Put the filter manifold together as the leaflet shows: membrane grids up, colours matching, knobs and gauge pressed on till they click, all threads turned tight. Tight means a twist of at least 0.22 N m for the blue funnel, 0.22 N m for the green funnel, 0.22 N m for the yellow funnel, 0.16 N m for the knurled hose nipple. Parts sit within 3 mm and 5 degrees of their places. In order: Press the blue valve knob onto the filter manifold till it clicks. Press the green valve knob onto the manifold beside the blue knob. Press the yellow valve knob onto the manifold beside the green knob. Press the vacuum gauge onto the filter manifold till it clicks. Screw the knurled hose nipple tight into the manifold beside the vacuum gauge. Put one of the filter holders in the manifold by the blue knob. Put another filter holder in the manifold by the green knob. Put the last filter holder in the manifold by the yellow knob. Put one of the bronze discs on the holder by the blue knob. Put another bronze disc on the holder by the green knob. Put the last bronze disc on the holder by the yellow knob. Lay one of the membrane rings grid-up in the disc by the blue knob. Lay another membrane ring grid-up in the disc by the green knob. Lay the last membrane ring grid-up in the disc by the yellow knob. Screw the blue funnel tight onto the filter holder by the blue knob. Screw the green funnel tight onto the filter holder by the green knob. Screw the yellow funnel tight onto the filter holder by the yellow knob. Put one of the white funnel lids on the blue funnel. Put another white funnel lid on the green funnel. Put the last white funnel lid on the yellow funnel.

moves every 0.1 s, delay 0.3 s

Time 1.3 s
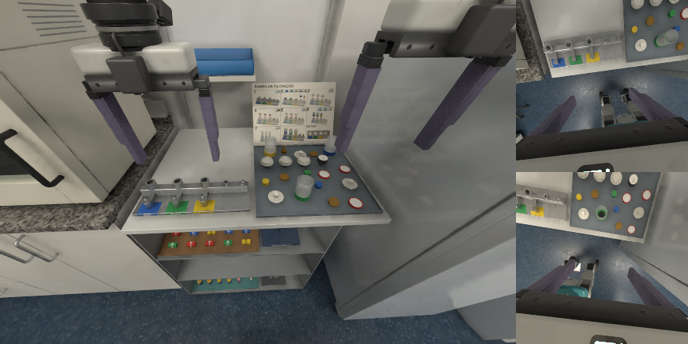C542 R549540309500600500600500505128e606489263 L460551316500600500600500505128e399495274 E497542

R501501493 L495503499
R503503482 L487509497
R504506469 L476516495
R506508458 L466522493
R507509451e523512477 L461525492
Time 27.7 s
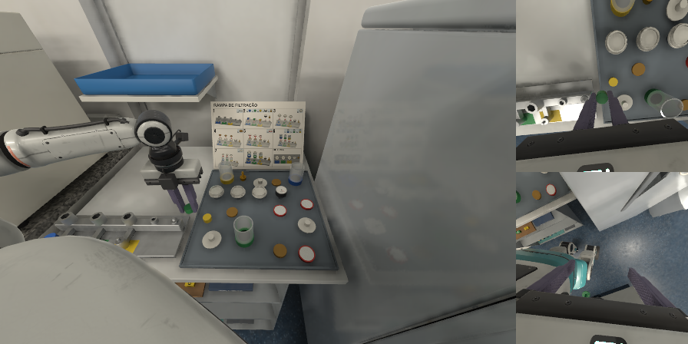C540 R560552216500600500585500447128e608505162 L443607333501600501600499504026e376539296 E531540

L448499486499493501500
L448499486500494501500
L448498486500494501500
L448498486500493501500e501505460
L448499486500493501500e503505464
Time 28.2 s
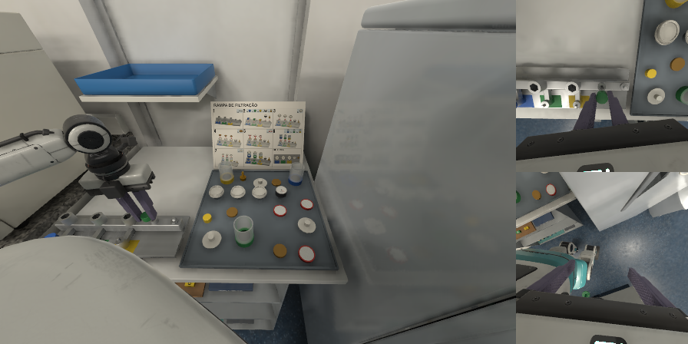C540 R560552216500600500585500447128e608505162 L414606325501600500599499516026e367546267 E531540

L449502486500492501500e504503468
L452505487499492501500e504503476
L463510490e503501483
L477514494e502500489
L489512497e501501494
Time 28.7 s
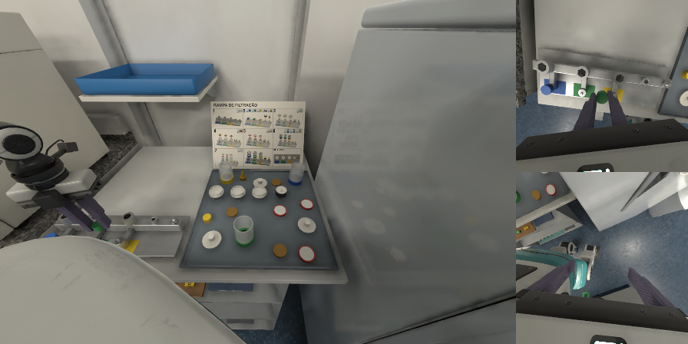C540 R560552216500600500585500447128e608505162 L383606317500600500595499531026e368548243 E531540

L497507500e501503498
L500503500500499500500e501503499
Le500500499
L500500500500500500500
hold
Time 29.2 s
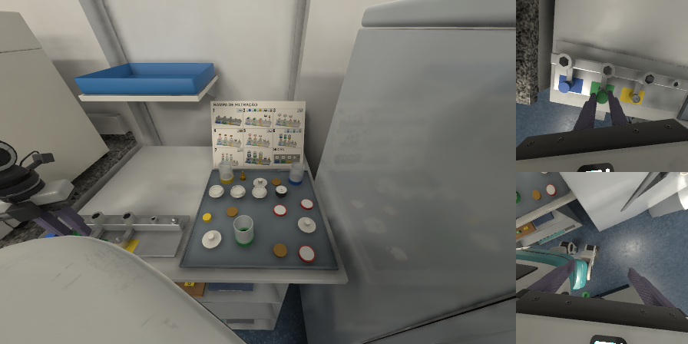C540 R560552216500600500585500447128e608505162 L374611315500600500595500533026e368549240 E531540

hold
hold
L501503500502500500500
L501507500504500501500
L500508500
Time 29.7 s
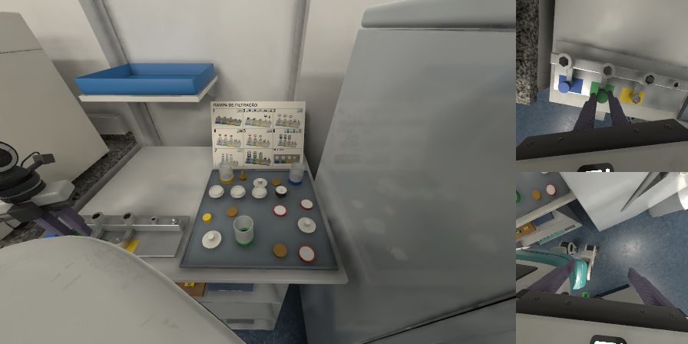C540 R560552216500600500585500447128e608505162 L374611315500600500594500533026e368549240 E531540

L499508500
L500506500
hold
hold
L500502500
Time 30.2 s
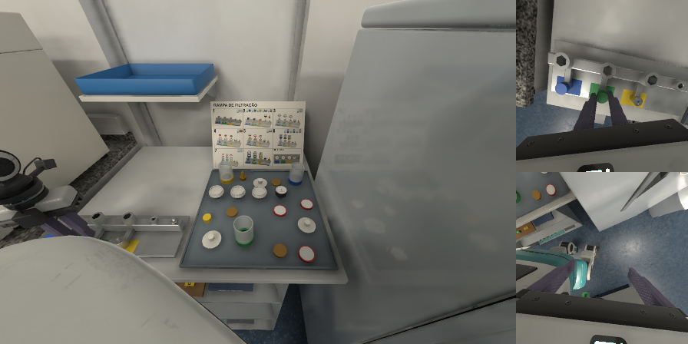C540 R560552216500600500585500447128e608505162 L375615315499600503594500533026e369550237 E531540

L500505500
L500506500
L500509500
L500511500
L500513500
hold
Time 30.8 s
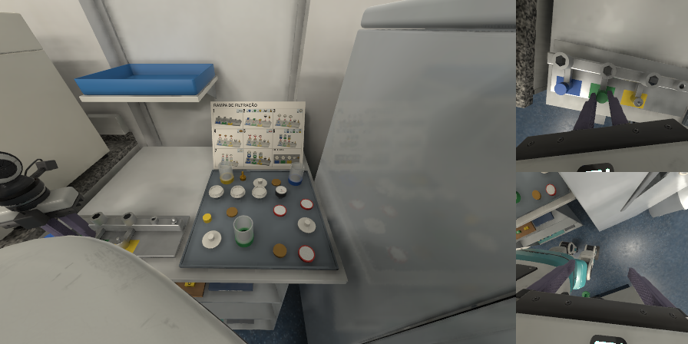C540 R560552216500600500585500447128e608505162 L374615315499600504594500533026e369550238 E531540

hold
L501507500
L501503499
L501499500
L501495500
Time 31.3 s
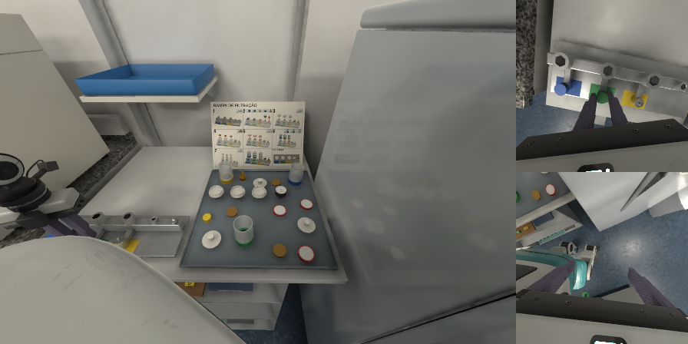C539 R560552216500600500585500447128e608505162 L374616315498600504594500533026e369550238 E531540

L501494500
hold
hold
L501497500e501504500
L501500500500500500512
hold
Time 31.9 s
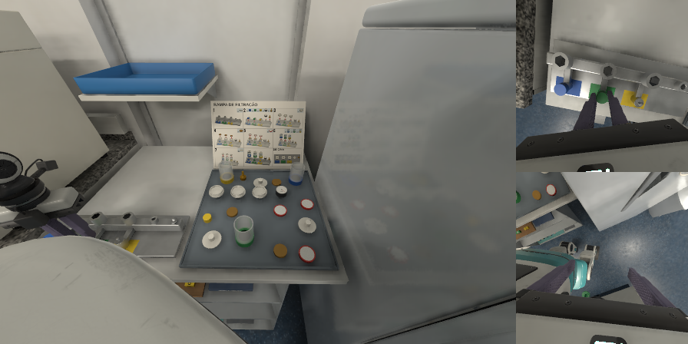C540 R561551216500600500585500447128e609505161 L375616314499600503594500533026e369549237 E531540

hold
hold
L500501499
hold
L500499500
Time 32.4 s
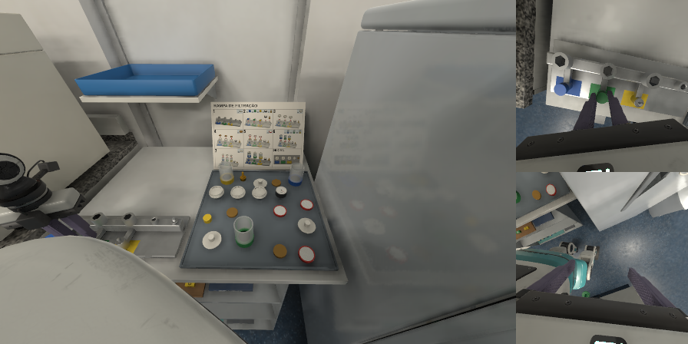C540 R560552216500600500585500447128e609505162 L375616315499600503594500533032e369551238 E531540

L500487500
L502475500
L511469503
L520470506500501500503e496495512
L523479507500506500500
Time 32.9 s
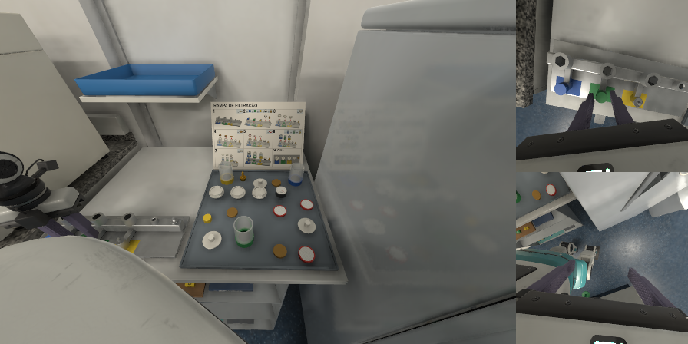C540 R560552216500600500585500447128e609505162 L375614315499600503594500533038e369550238 E531540

L523489507499511500500e496492514
L524495507499515500500e496486514
L526499507499517500500e497489516
L529501508500518500500e498494519
L531502510500518499500e498497523
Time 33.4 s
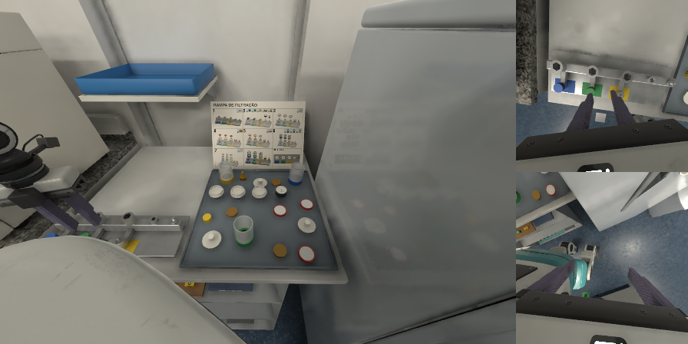C540 R560552216500600500585500447128e608505162 L385601318499600503598501522041e367544245 E531540

L534504510499518499500
L537505511500518500500
L538506511500519500500
L538507511499519500500
L539507512499518500500
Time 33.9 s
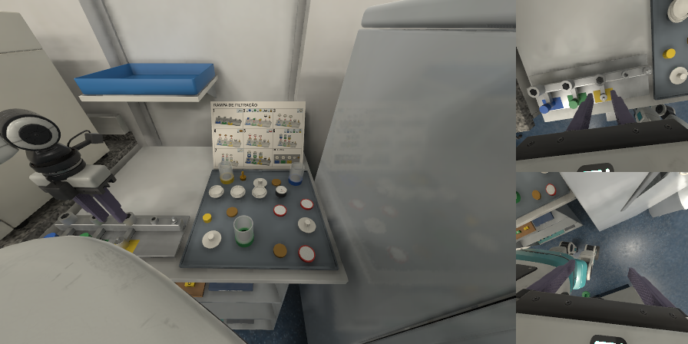C540 R560551216500600500585500447128e608505162 L403601323500600502599501488041e366541258 E531540

L539507512500518499500
L538507512500518499500
L538507511500518500500
L538507511500518500500
L538507512500518499500
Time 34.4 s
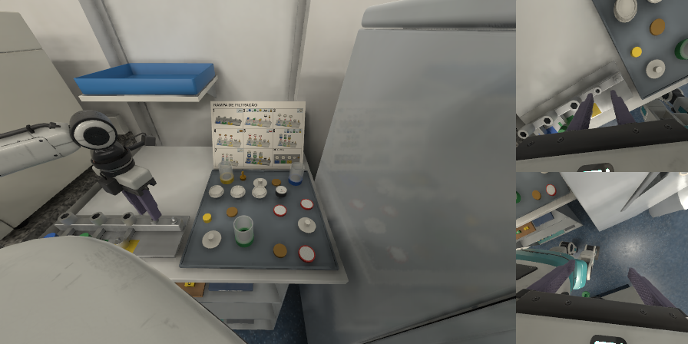C540 R560551216500600500585500447128e608505162 L422605328500600501591501458041e368540275 E531540

L534507511500518499500
L531507509500518500500
L527508508500516500500
L524509507500514500500
L520513506500508500500
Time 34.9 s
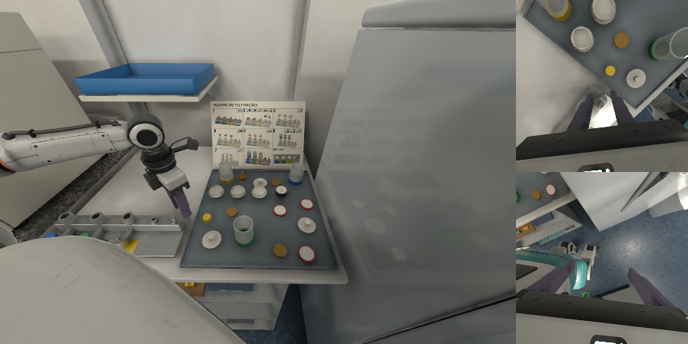C540 R560552216500600500585500447128e608505162 L442609334500600501571500429041e377538296 E531540

L516516505
L509513503500500499500
L503507501
L500502500
hold
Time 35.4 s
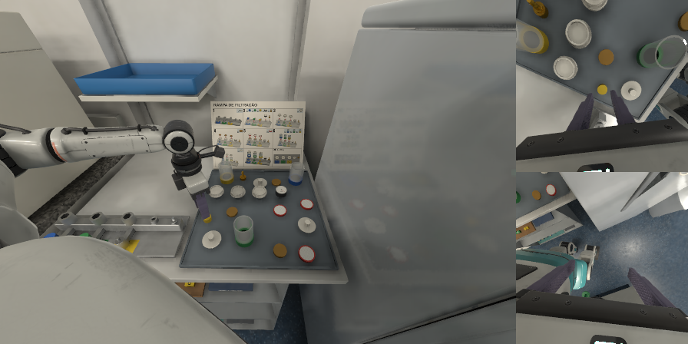C540 R560552216500600500585500447128e608505162 L455616337499600500555500417041e386540309 E531540

L500500500
hold
hold
L500509500
L500517500
L499520500e503500504
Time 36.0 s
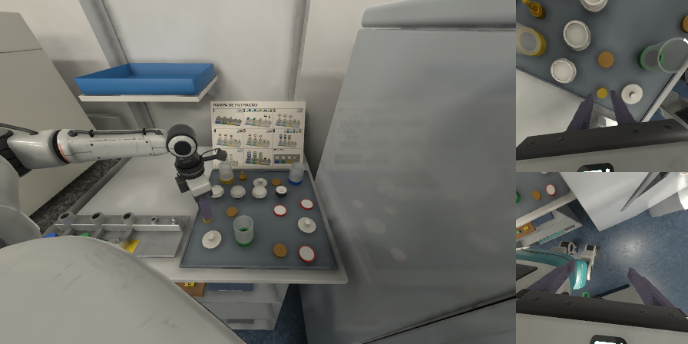C540 R560552216500600500585500447128e608505162 L455617338500600500555500417041e386540309 E531540

L500517500
L500509500
hold
hold
L500500500500500500460
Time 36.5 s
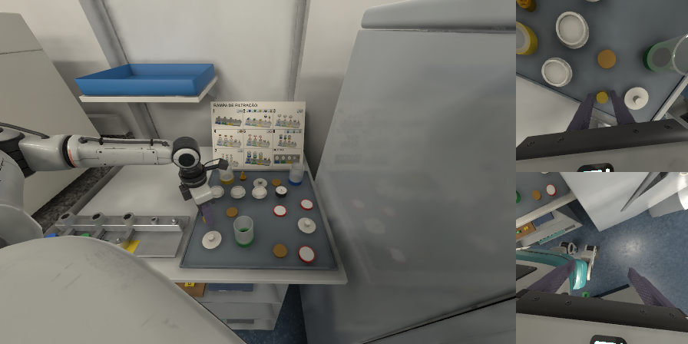C540 R560552216500600500585500447128e608505162 L455626338500600500555500417041e387541310 E531540

hold
hold
hold
hold
hold
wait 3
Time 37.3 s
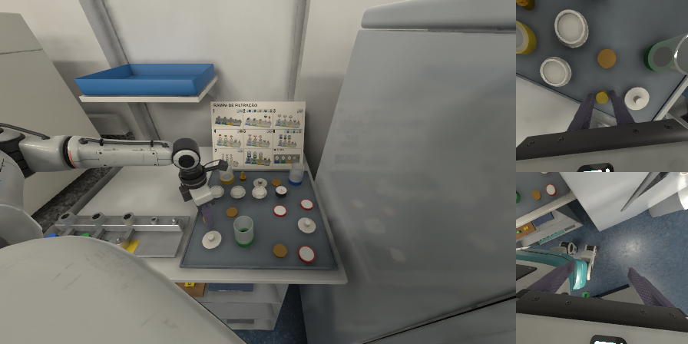C540 R560552216500600500585500447128e608505162 L455626338500600500555500417029e387541310 E531540

hold
L499487500
L497473499
L490466495
L484466492
L482474492500496500500
L482484493499492501500
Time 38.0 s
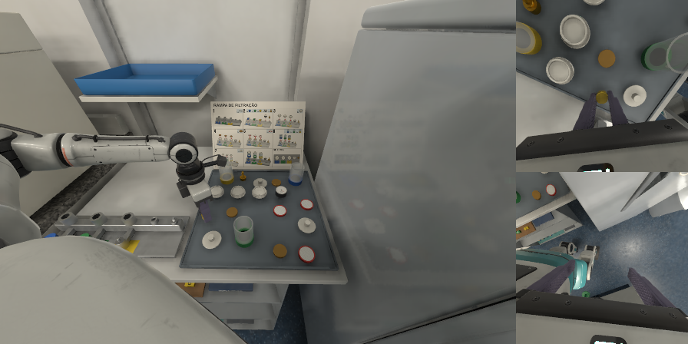C540 R560552216500600500585500447128e608505162 L454618337500600500555500417027e384539307 E531540

L483491493499487501500
L484494493500484500500
L483495492500482500500
L481495492499482500500e489503480
L479497492500482500500e489505477
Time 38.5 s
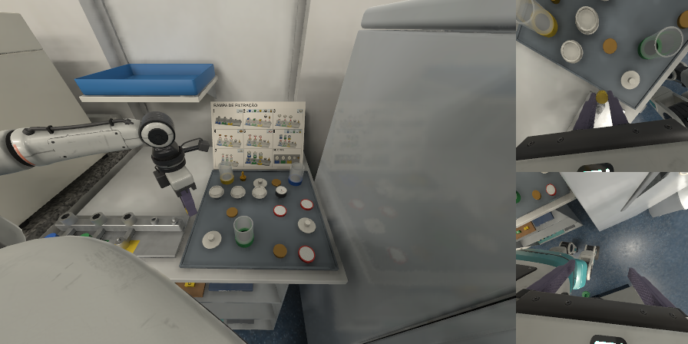C540 R560552216500600500585500447128e608505162 L445608334500600500565500424027e378538299 E531540

Re499500500 L478498491500481500500e489505475
L477499490500481500500e490504473
L475500489499482501500
L474501489499482501500
L473502489500482500500
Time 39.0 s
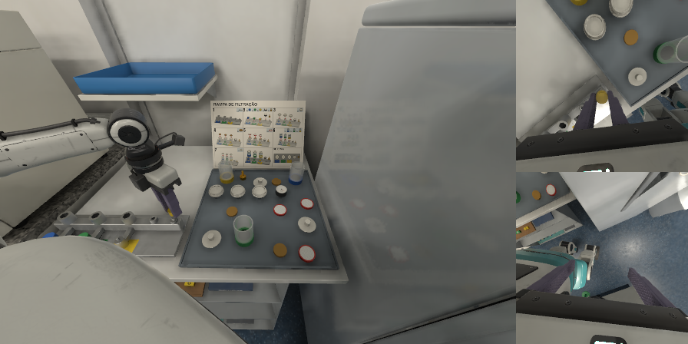C540 R560551216500600500585500447128e608505162 L434605329500600500587500450027e372539287 E531540

L473502489500482500500
L473502488500482501500
L474502489500482501500
L474502489500482500500e498505469
L476502490500482500500
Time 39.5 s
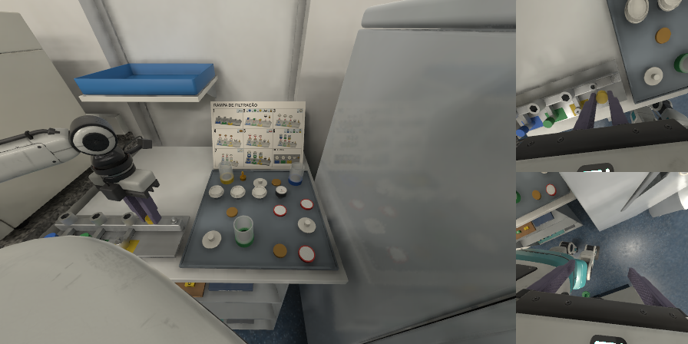C540 R560552216500600500585500447128e608505162 L420606323501600500599500483027e367541270 E531540

L478503491500482500500
L481503492499482501500
L483503492500483501500
L483505493500490500500
L484508493500497500500e502503484
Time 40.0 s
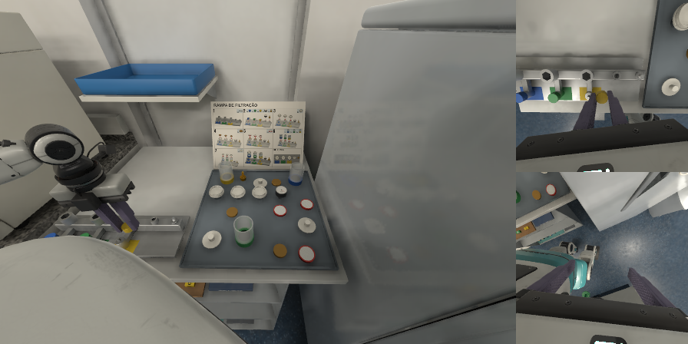C540 R560552216500600500585500447128e608505162 L407607318500600500599500517026e366542254 E531540

L490508496
L497505499
L500503500
L500501500500500500500
hold
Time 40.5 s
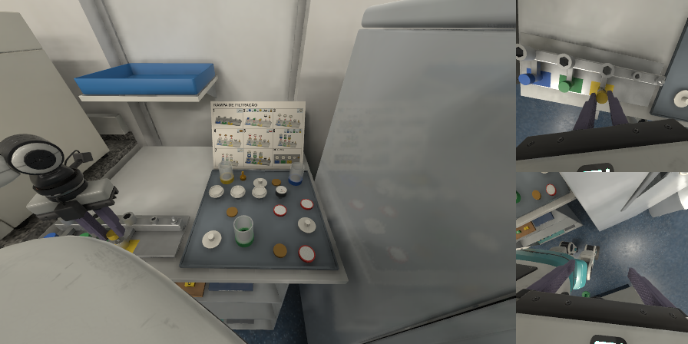C540 R560551216500600500585500447128e608505162 L398610314500600500594500533026e366542246 E531540

hold
hold
L500503500
L500506500
L500507500
L500508500
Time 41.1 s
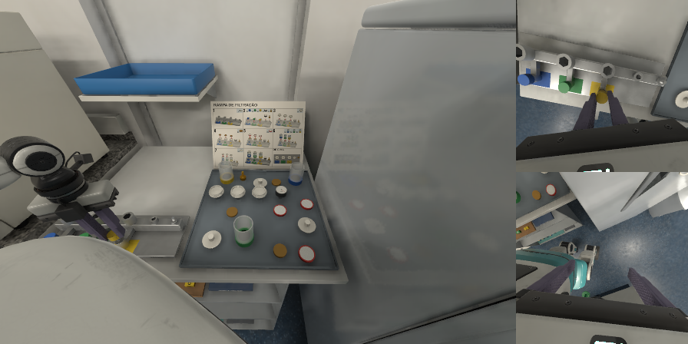C540 R560551216500600500585500447128e608505162 L398611314500600500594500533026e366542246 E531540

L500508500
L500507500
L500504500
hold
L500501500
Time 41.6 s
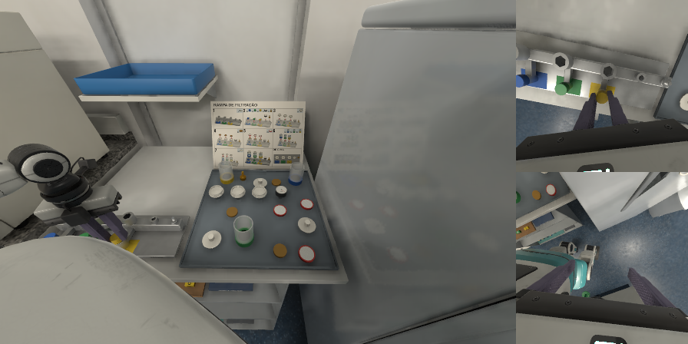C540 R560551216500600500585500447128e608505162 L398616314500600500594500533026e366542246 E531540

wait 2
L500503500
L500506500
L500508500
L500510500
L500513500e500504500
L500514500e500505500
hold
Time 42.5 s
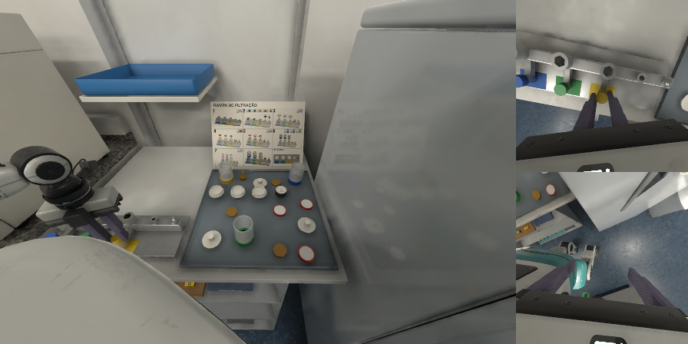C539 R560552216500600500585500447128e608505162 L398616315499600501594500533026e366542247 E531540

hold
L500507499
L500503499
L500499499
L500495500
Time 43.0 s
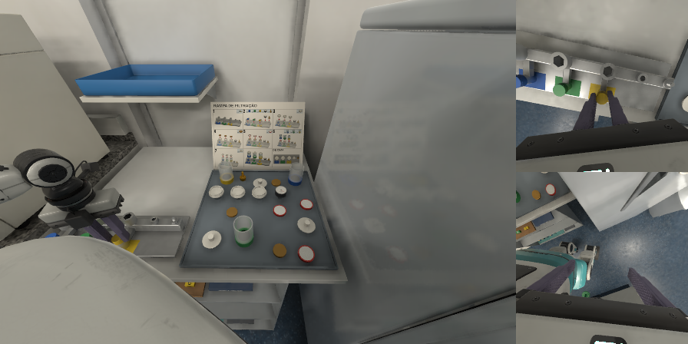C539 R560552216500600500585500447128e608505162 L398617315499600501594500533026e366543247 E531540

L500494500
hold
hold
L500497500
L500500500500500500511
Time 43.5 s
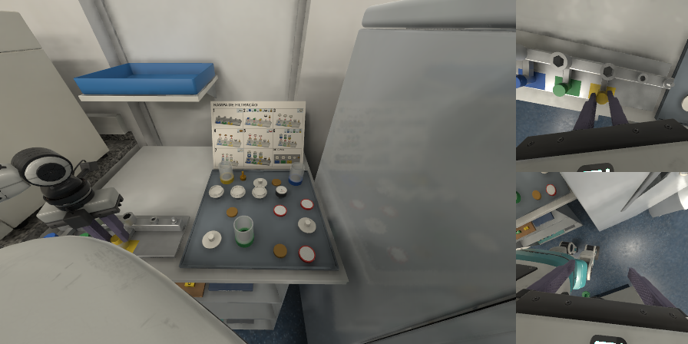C540 R561551216500600500585500447128e609505161 L398617314500600500594500533026e367543246 E531540

hold
L500501500
hold
hold
hold
L500498499
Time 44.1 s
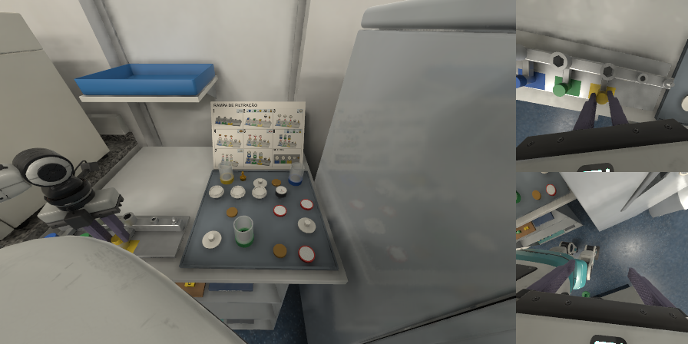C540 R560552216500600500585500447128e608505162 L398617314500600500594500533030e366543246 E531540

L500486499
L502474500500500500519e500502499
L513470505500501500500
L525473511500502500500
L537484516499505500500
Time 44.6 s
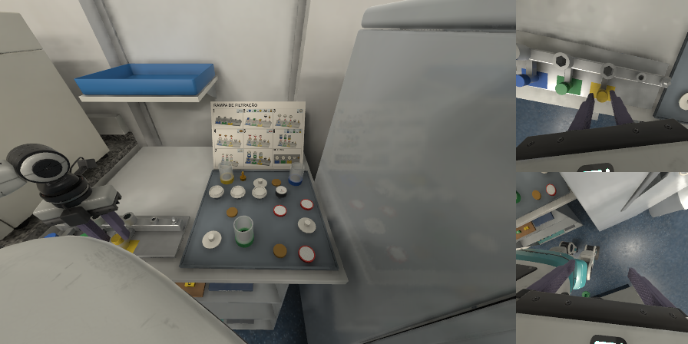C540 R560552216500600500585500447128e608505162 L398613314500600500594500533037e366542246 E531540

L546495519499507500500
L551501520500508500500e504498557
L551503520500507499500e509499557
L550503521500507499500e515496559
L550503521500507499500e520495558
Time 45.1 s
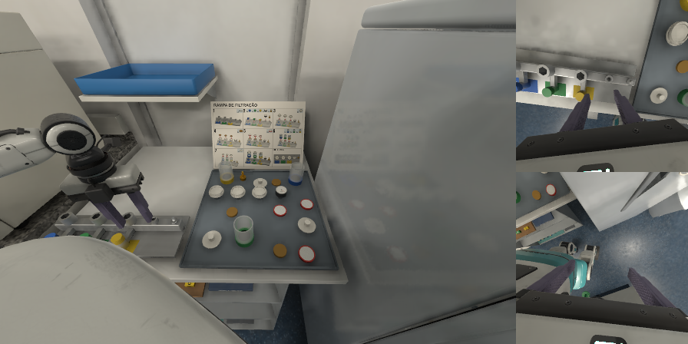C540 R560552216500600500585500447128e608505162 L419604322499600500597501523056e367540269 E531540

L551503520500507499500
L551502520501507499500
L550502521501507500500
L550503521501507500500
L550503521500507499500e540497539
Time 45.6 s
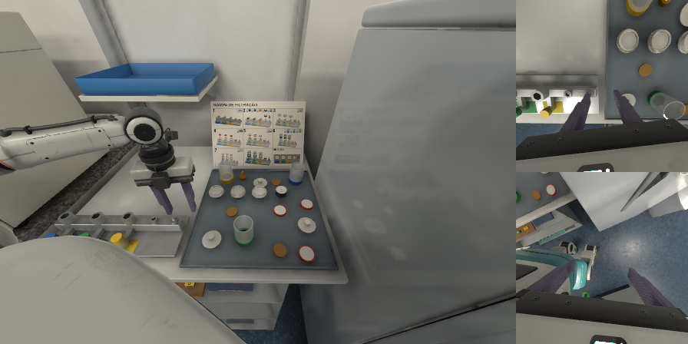C540 R560551216500600500585500447128e608505162 L444605332500600499599500512056e376539295 E531540

L550502520500507499500e542495535
L550502520501507499500e544496532
L550503521501507499500e546499528
L550503521501506499500e547500524
L550503521501506499500e548500520
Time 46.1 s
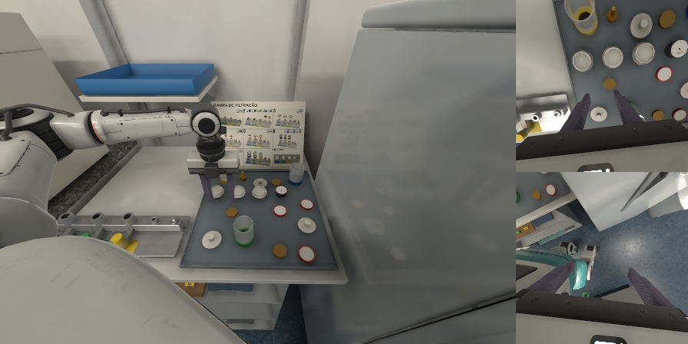C540 R560552216500600500585500447128e608505162 L472607343499600499600501499056e398537320 E531540

L550503521501507499500
L550503521501508500500
L549503521501508500500
L547504520501507499500
L538507517501505499500
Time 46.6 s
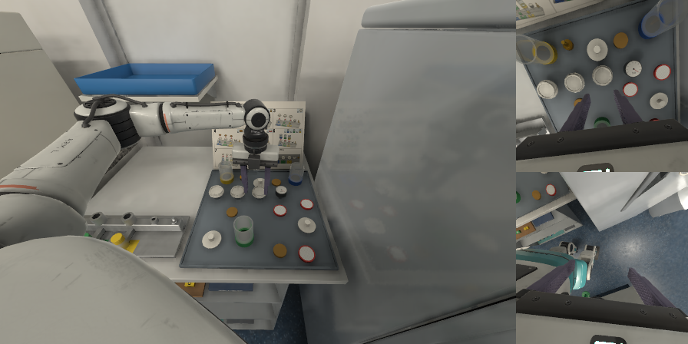C540 R560552216500600500585500447128e608505162 L502608355499600499599501484056e431537333 E531540

L527509513501503499500
L514507507
L504505503
hold
hold
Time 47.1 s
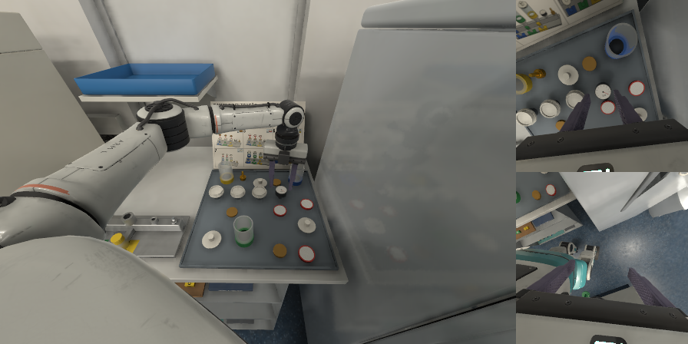C540 R560552216500600500585500447128e608505162 L520612362500600499597500477056e450540334 E531540

hold
hold
hold
L500508500
L500515500
L499518500e502505500
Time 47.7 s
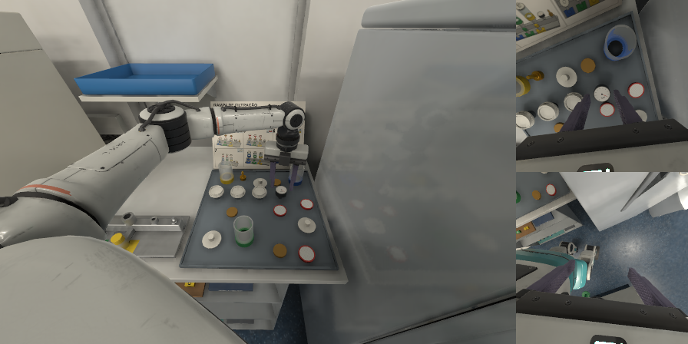C540 R560552216500600500585500447128e608505162 L520613362500600500597500477056e451540334 E531540

L500515501
L500509500
hold
hold
L500499500500500500460
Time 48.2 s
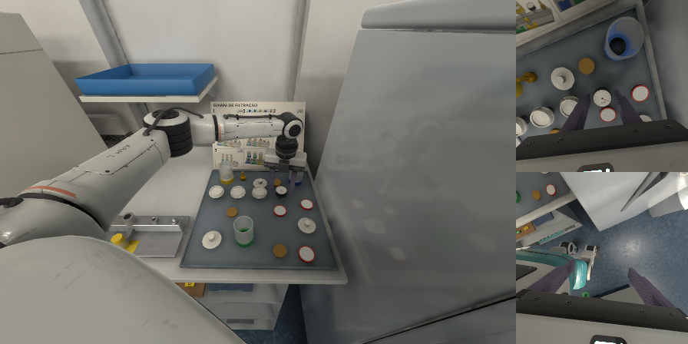C540 R560552216500600500585500447128e608505162 L520620362500600500597500477056e451543334 E531540

L500499500500500500460
L500500500500500500460
hold
L500500500500500500460
L500500500500500500490
L500500500500500500490
L500500500500500500490
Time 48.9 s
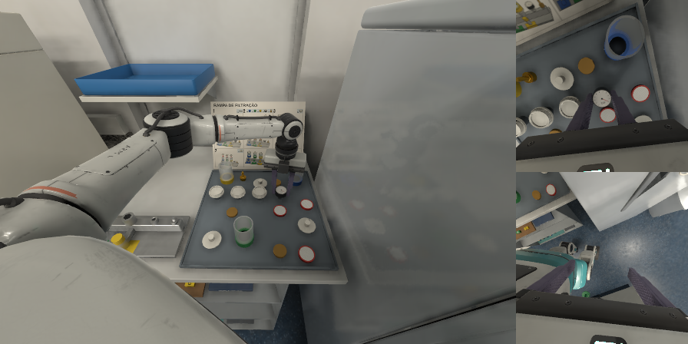C540 R560552216500600500585500447128e608505162 L520620362500600500597500477042e451543334 E531540

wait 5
L500487500
L497474499
L482470494
L466475489
L455483485
L451491483e450493494
L449495483e449494490
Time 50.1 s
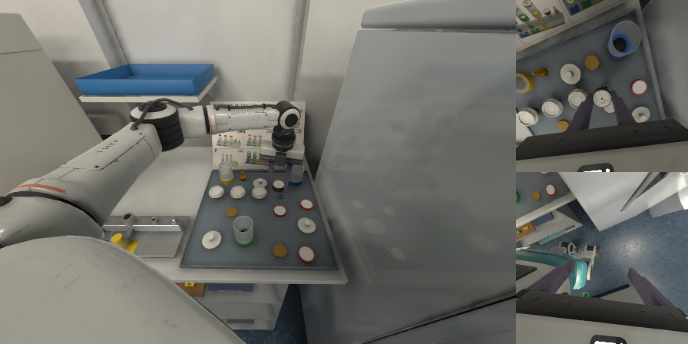C540 R560552216500600500585500447128e608505162 L513609360500600501597500476042e441539334 E531540

L449496483499499501500
L448497482
L448497482
L448497483
L449496483
